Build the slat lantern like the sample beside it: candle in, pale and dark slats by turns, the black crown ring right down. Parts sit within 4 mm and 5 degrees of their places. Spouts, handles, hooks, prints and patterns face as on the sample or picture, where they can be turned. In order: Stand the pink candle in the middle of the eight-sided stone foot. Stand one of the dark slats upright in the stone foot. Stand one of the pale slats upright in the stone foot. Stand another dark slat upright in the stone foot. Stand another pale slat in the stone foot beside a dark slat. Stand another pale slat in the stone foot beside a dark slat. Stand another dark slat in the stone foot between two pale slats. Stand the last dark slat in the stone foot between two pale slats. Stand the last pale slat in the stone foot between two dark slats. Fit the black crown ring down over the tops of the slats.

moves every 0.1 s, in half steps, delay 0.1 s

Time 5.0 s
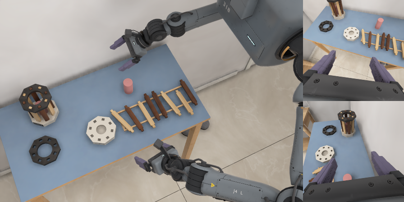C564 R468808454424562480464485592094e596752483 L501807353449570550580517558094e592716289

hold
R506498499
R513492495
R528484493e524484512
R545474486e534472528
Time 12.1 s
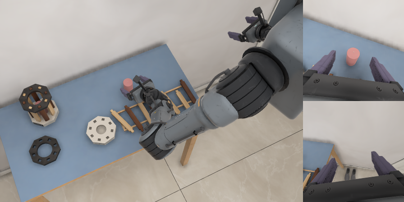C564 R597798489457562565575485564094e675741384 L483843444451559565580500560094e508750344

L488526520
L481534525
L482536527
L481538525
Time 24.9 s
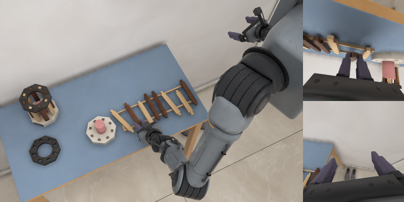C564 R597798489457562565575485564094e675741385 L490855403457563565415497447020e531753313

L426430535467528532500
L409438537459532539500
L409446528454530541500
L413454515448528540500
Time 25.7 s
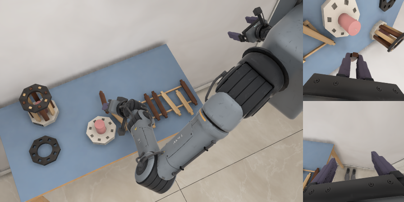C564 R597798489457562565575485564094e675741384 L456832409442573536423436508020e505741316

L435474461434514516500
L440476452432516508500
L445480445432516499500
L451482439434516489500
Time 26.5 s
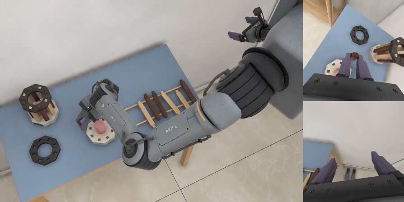C564 R597798489457562565575485564094e675741384 L434823387447580473436484575020e496738331

L544530520478504491500
L546530528491500496500
L528520520
L509508509
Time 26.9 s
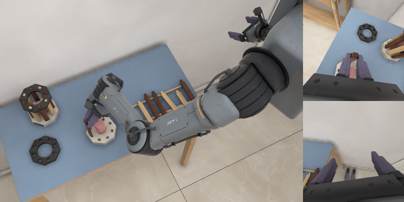C564 R597798489457562565575485564094e675741384 L441828390451578461438501579020e498742342

hold
hold
hold
L499508498
L498514496
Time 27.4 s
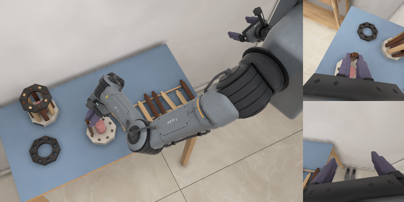C564 R597798489457562565575485564094e675741384 L442829391452579462438500579020e499743343

L499518498
L498518501
L498518501
L498518501
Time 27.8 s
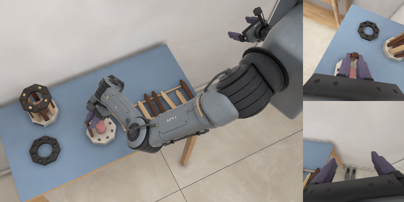C564 R597798489457562565575485564094e675741384 L441833391452578461438500578020e498743345

L502516499
L502512499
L500508500
hold
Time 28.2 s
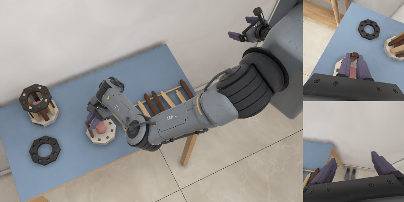C564 R597798489457562565575485564094e675741384 L441836391451578461438500578020e498743347

hold
hold
L502504499502500499512
hold
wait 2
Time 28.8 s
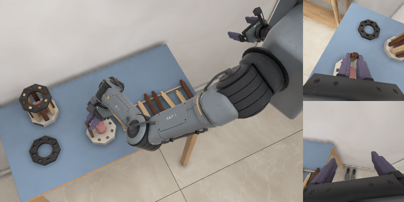C564 R597798489457562565575485564094e675741385 L441836391451578461438500578020e498743347

L500502500
hold
L504496503
L508488507
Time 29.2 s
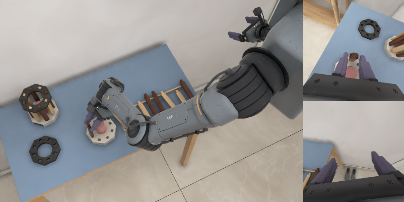C564 R597798489457562565575485564094e675741384 L441836391452579462438500578032e498743347

L518474513
L528456520
L540448531505500502500
L555450546516498505500
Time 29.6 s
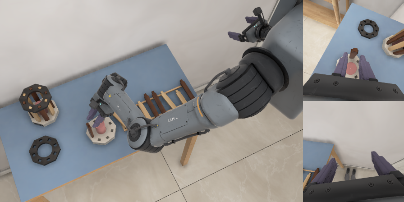C564 R597798489457562565575485564094e675741384 L445830393452579462438500578032e500744345

L567464558530496511500
L576484567548494518500
L584500567559494519500
L586508564561492514500
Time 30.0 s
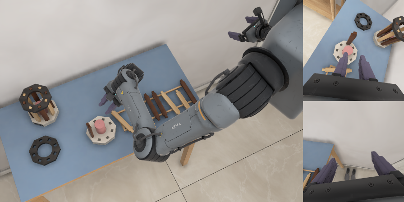C564 R597798489457562565575485564094e675741385 L459823406445581479437477574032e503746337

L588512558561490505500e462462488
L595512555563488497500e470470499
L600514546564486490500e478480509
L602518538563484484500
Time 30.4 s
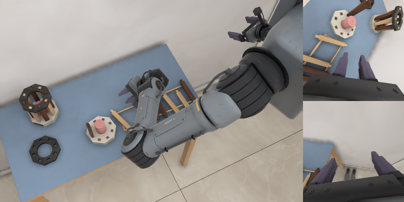C564 R597798489457562565575485564094e675741385 L479824419441580513434443549032e495738334

L605520530560482476500
L612522522556478469500
L616524513553474467500
L616528504547472465500
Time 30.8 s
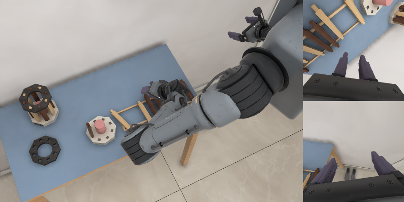C564 R597798489457562565575485564094e675741384 L503829426451577541419442511032e496740336

L615530493542472463500
L614532482536472461500e560540485
L612534472533472463500e563536486
L607534468529472465500e568536483
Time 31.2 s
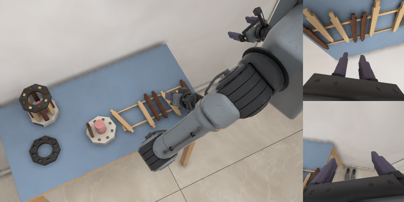C564 R597798489457563565575485564094e675741384 L528835424461574556408469477032e509750334

L596538469522474469500e567532486
L569546481515480477500
L539548493511488486500
L514538502
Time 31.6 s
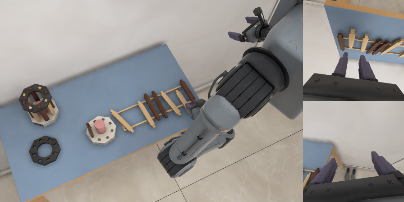C564 R597798489457563565575485564094e675741384 L549844419467571562410496456032e523757332

L502524504
L497510504500500500500
hold
hold
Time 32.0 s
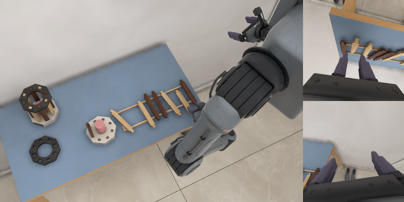C564 R597798489457562565575485564094e675741384 L551850419467571563411500454032e528758333

L496506502
L496516504
L495526507
L494536510497502499500
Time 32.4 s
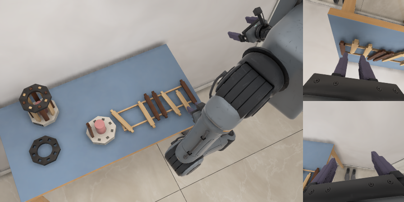C564 R597798489457562565575485564094e675741385 L550852419467571563411500454032e528759334

L495540512
L492538511e512508523
L496528506
L497518504
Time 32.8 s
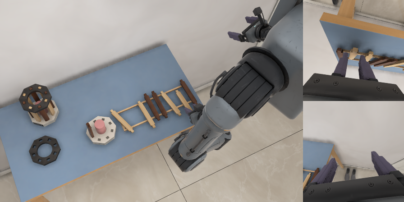C564 R597798489457562565575485564094e675741384 L549860422468571562411500454032e531760338

hold
L500502500
hold
hold
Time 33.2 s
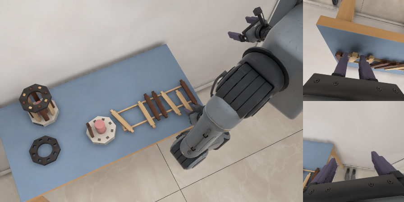C564 R597798489457562565575485564094e675741384 L548862422468572562411500454032e532761339

L501500502500500500468
hold
L500500500
hold
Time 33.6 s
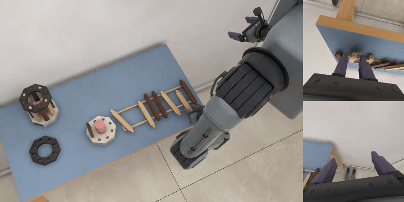C564 R597798489457562565575485564094e675741384 L548862422468572562411500454032e532761339

hold
hold
L500498500
L500490500
L500476500
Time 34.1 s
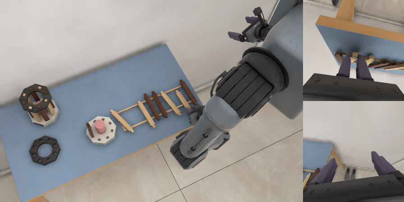C564 R597798489457562565575485564094e675741384 L548862422468572562411500454020e532761339

L496454500501502502500
L490434498498508505500
L473416496494520514500e428468478
L458404497489534523500e409454479
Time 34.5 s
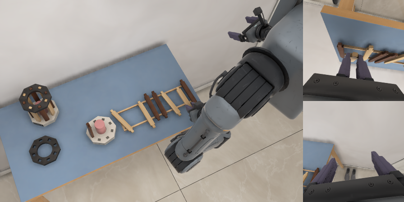C564 R597798489457562565575485564094e675741385 L548853422469572562410498457020e526758335

L444402495487544531500e405442476
L440404492484550535500e406432474
L437408491483554538500e410422474
L436412490483554538500e418416472
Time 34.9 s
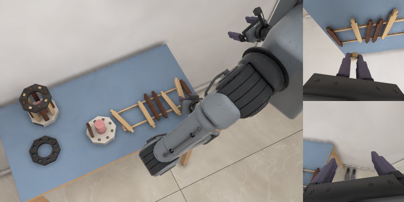C564 R597798489457562565575485564094e675741385 L537831421473572564404475488020e506746330

L436418490485554537500e428412469
L437424491486554539500e438410466
L436432492486554539500
L436440492488554538500
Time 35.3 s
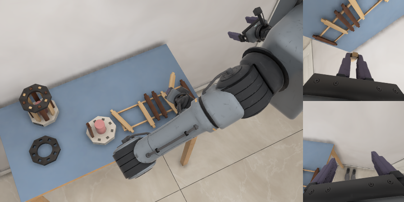C564 R597798489457562565575485564094e675741385 L523813418479573565419449530020e489727323

L437448491488554538500
L439454491489552537500
L437462491489552537500
L437468491490554539500
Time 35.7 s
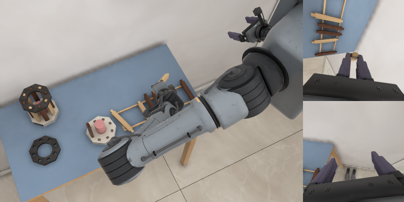C564 R597798489457562565575485564094e675741385 L509801416484573566456435562020e483709314

L436476490492554538500
L436484490492554538500
L437490491492554538500
L437496491494554537500
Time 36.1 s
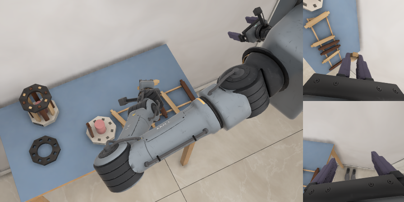C564 R597798489457562565575485564094e675741385 L495795414490574566506434575020e483699309

L436506490495554538500
L436514490495554538500
L437520491497554538500e491494513
L437526491497554538500e489498522
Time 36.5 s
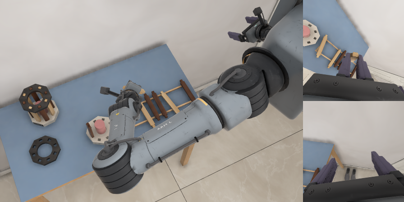C564 R597798489457562565575485564094e675741385 L481796412496576565554446565020e482695308

L436534490498554539500
L436542490499554538500
L438550489499556538500
L439554491499556538500
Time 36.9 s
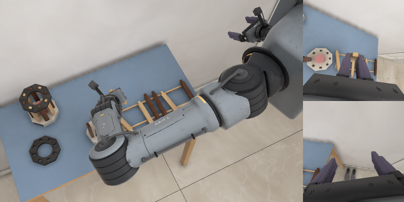C564 R597798489457562565575485564094e675741385 L467803410502576565588468535020e480697313

L439558491500554536500
L444564491499548534500
L462570492498532523500
L483568497499516512500
